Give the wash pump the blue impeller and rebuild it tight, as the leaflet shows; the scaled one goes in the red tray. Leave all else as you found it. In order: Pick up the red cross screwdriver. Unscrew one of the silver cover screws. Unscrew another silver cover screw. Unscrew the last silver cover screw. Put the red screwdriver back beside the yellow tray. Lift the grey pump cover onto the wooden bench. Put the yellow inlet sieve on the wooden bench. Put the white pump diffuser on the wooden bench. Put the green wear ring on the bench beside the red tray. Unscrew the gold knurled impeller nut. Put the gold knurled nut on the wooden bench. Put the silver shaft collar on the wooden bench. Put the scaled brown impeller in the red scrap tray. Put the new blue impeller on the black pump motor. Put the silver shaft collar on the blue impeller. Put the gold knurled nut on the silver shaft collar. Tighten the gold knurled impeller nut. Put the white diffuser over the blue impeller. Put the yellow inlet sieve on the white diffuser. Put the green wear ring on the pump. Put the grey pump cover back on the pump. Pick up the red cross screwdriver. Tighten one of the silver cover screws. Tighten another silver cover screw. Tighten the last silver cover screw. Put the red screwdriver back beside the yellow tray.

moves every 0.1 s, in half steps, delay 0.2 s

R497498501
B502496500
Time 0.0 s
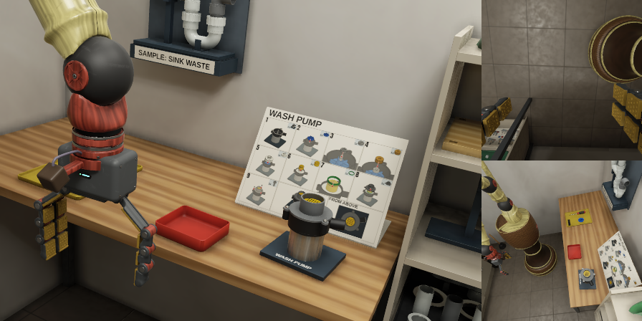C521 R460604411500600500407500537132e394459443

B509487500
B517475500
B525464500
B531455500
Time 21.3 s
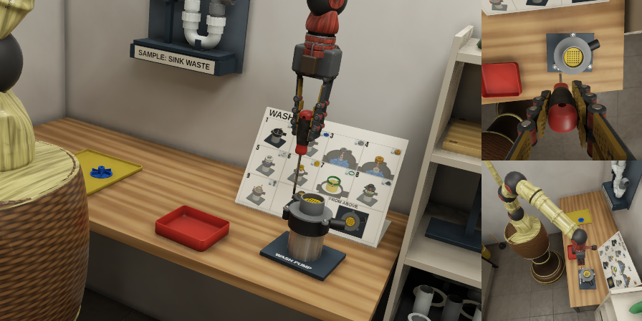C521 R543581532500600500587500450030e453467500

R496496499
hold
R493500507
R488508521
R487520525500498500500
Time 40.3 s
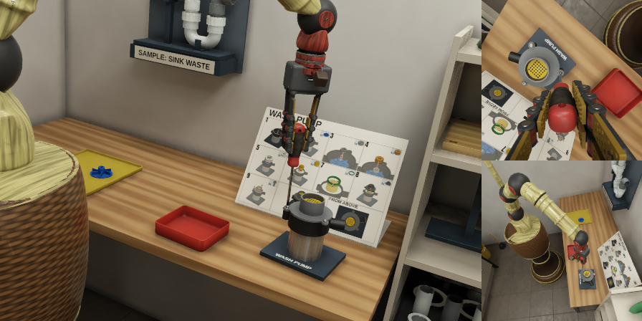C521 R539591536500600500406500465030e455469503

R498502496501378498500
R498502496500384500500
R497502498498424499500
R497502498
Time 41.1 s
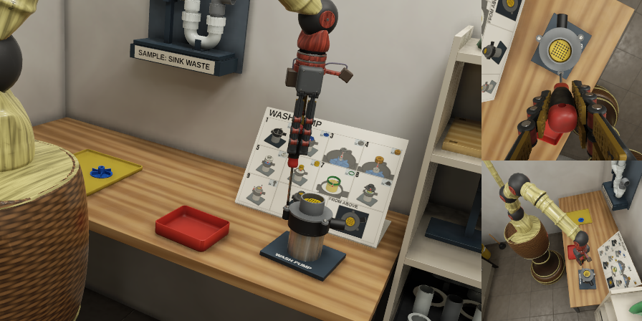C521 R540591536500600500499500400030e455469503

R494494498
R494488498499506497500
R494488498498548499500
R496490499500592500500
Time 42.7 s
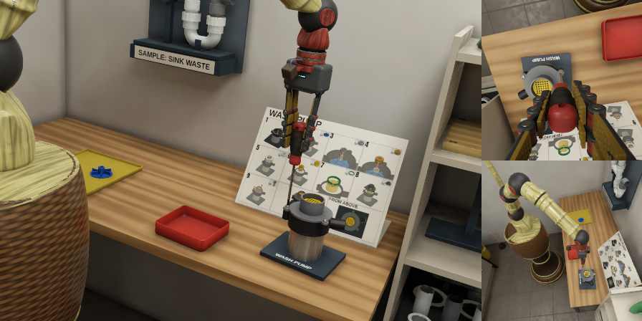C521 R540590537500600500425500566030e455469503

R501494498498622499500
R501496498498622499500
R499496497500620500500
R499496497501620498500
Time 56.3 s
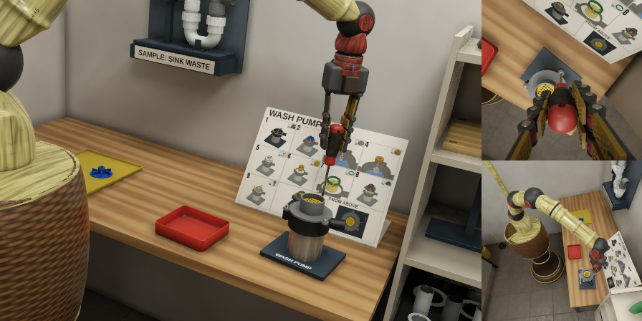C521 R562592548500600500596500527030e471484510

R494500501500378500500
R496500499500378500500
R494500498500380500500
R494500498500380500500
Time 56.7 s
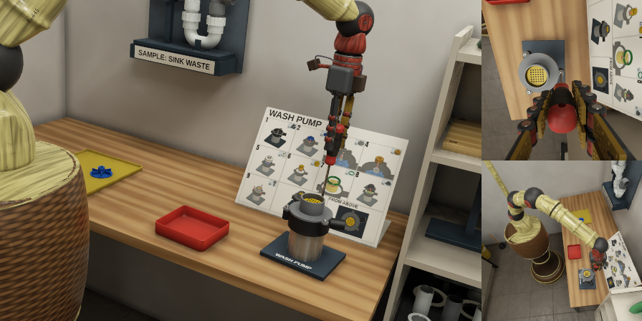C521 R562591548500600500541500591030e471484511

R494500498500380500500
R494500498500380500500
R494500498500378500500
R492500497500378500500
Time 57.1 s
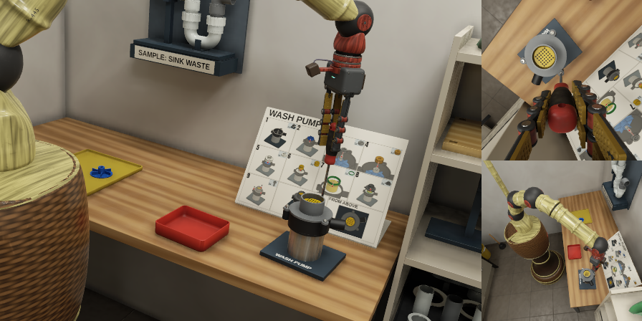C521 R562591548500600500458500591030e471484511

R493500495500380500500
R495500497500380500500
R495500497500380500500
R495500497500380500500
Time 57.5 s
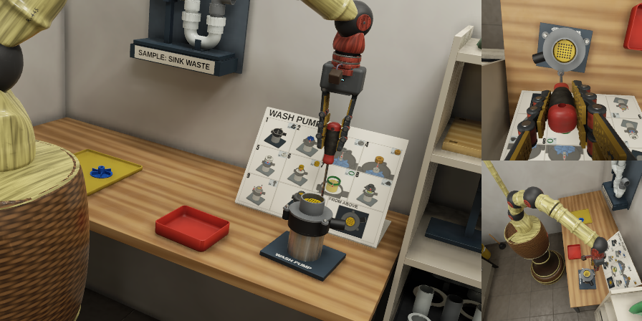C521 R561591548500600500403500526030e470484510

R496500495500380500500
R496500495500378500500
R498500496500378500500
R498500496500380500500
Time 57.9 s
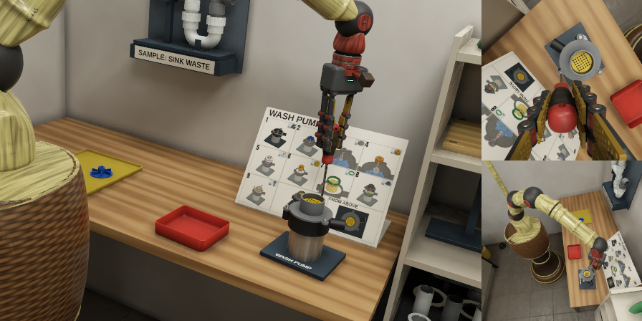C521 R561591548500600500417500444030e470484510

R497500498501388498500
R495500497501428498500
R497500498501470498500
R497500498500494500500
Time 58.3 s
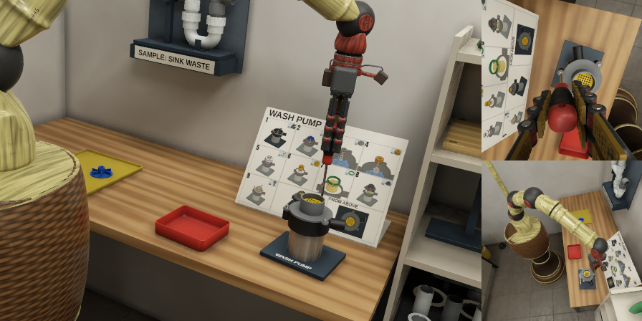C521 R562591547500600500488500401030e471484510

hold
hold
R496494499
R494488498500510500500
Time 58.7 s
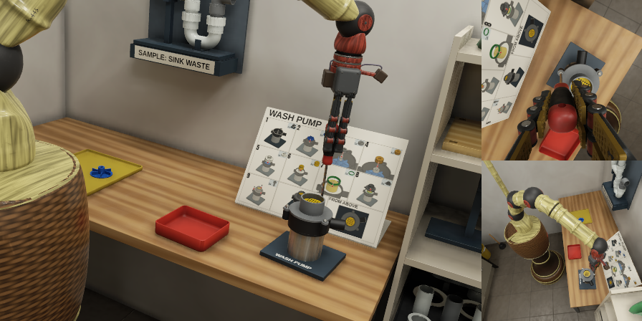C521 R562591547500600500501500400030e471484510

R496486499500550500500
R496488499500592500500
R496492499498616499500
R496496499498620499500
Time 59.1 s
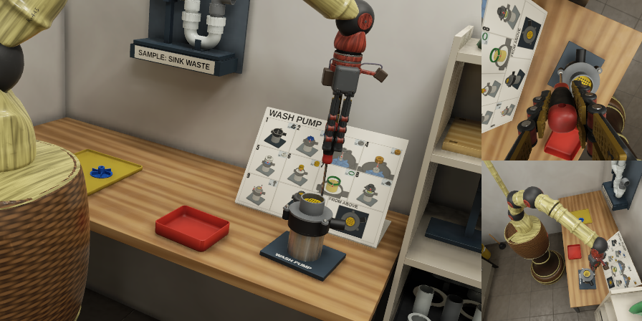C521 R561590547500600500487500401030e470483510

R496496502498620499500
R496496502500620500500
R497494501500620500500
R498496499500620500500
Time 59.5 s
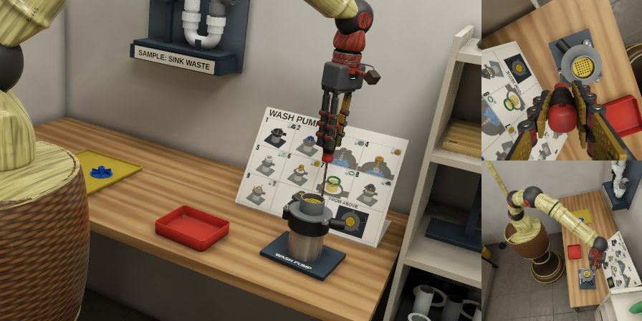C521 R561590548500600500417500444030e470483510

R498496499500622500500
R497496501500622500500
R499494502498620499500
R499494502498620499500
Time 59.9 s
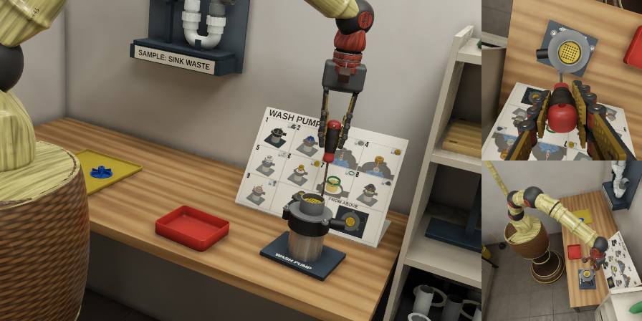C521 R561590548500600500404500527030e470483510

R498496499500620500500
R499496497500620500500
R499496497500622500500
R499496497500622500500
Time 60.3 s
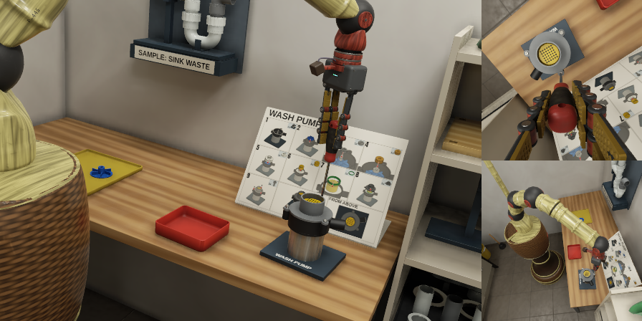C521 R562590548500600500458500591030e470484511

R498496496499620497500
R498494496499620497500
R497494498500620500500
R497496498500622500500
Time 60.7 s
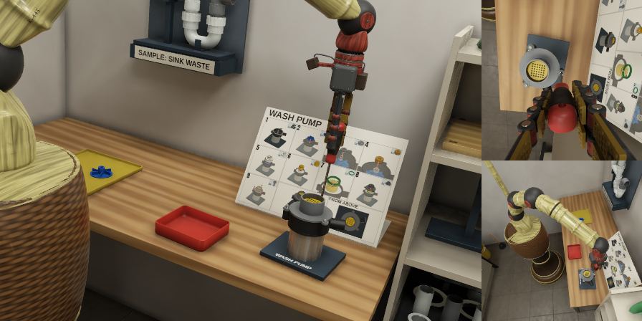C521 R562590548500600500542500591030e471484511

R498496496500622500500
R498496496500612500500
R495502497500572500500
R497508498500520500500
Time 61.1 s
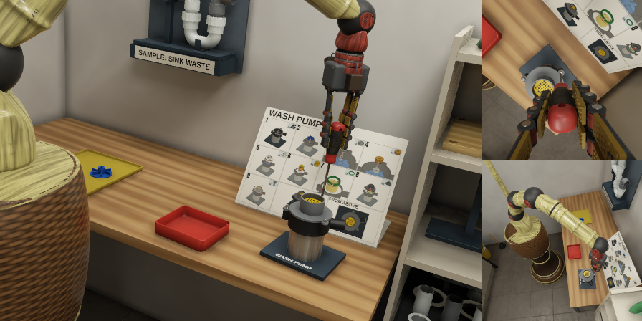C521 R562590548500600500597500526030e471484510

R496506499500456500500
R496502502500408500500
R494500501500384500500
R496500499500378500500
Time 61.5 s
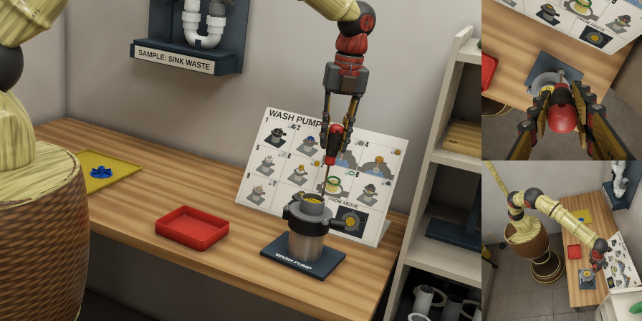C521 R562591548500600500600500507030e471484510

R496500499502378501500
R496500499502378501500
R494500501500378500500
R493500500500376500500
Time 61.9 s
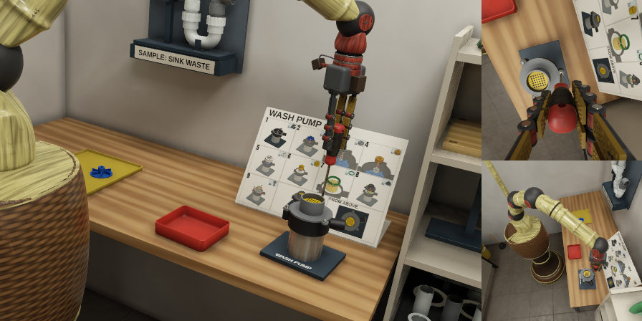C521 R562591548500600500561500579030e471484511

R493500500500376500500
R494500498500378500500
R494500498500378500500
R494500498500378500500
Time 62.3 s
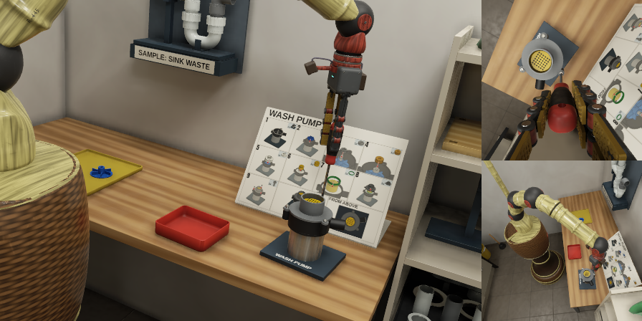C521 R562591548500600500479500598030e471484511

R493500495500378500500
R493500495500376500500
R495500497500376500500
R495502497500378500500
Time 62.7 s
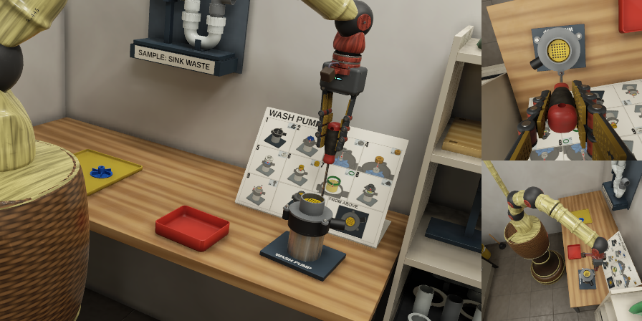C521 R561591548500600500412500548030e470484511

R495500497500378500500
R495500497500378500500
R495500497498376499500
R498502496500376500500
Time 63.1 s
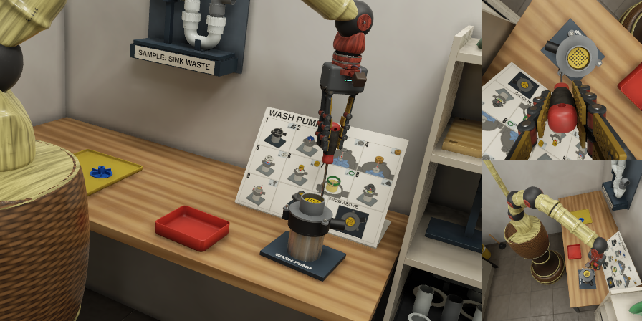C521 R561591548500600501407500463030e470483510

R498502496500378500500
R498500496500386500500
R497502498500426500500
R497502498500470500500
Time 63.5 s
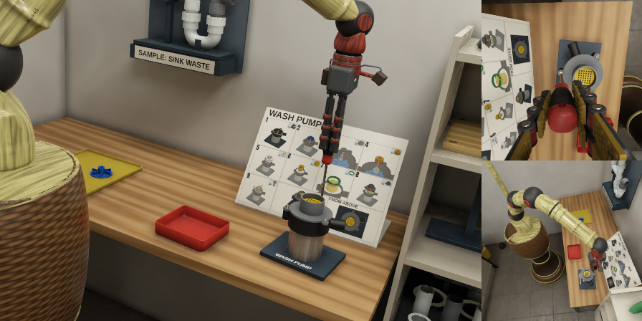C521 R561591547500600500468500405030e471484510

hold
hold
R495494497
R494488498500506500500
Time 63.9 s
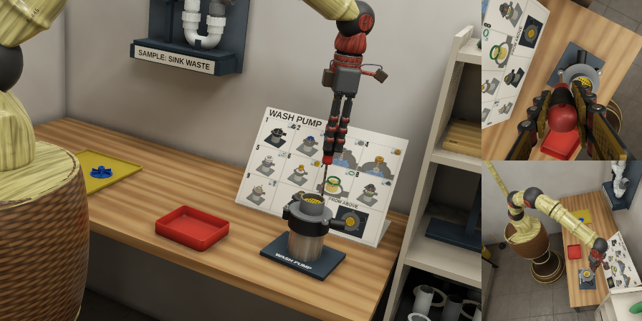C521 R562591547500600500500500400030e471484510

R496486499498546499500
R496488499498592499500
R496494499500616500500
R494496501500620500500
